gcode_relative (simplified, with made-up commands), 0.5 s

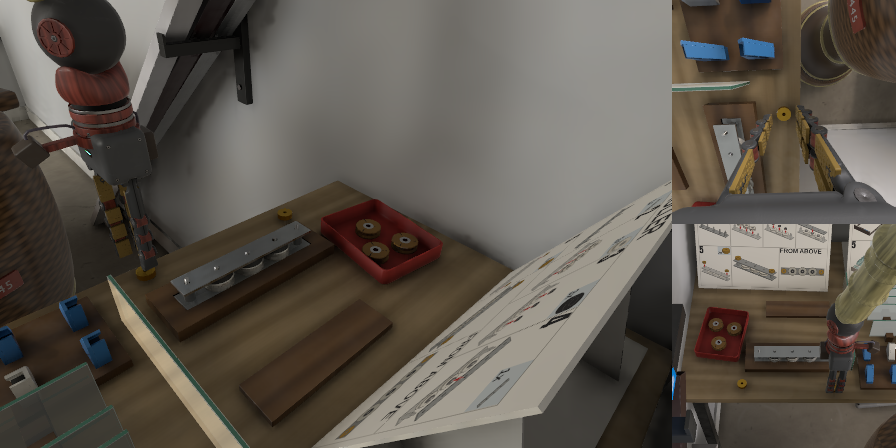R 363 112 55, 0 0 -100, -94 34 0, 38. Camera 790 -201 418, -32 76 -56, 91 42 5

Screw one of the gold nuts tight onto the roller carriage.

G91 G1 X0.7 Y0.4 Z-24.4
